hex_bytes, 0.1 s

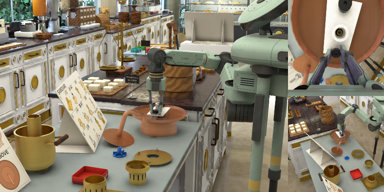R 57 546 1883, 0 100 0, 99 0 -14, 25. Base. Camera 668, 0 25 97, 100 0 0

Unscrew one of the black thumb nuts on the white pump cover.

8008008008037FE535FFB800800800
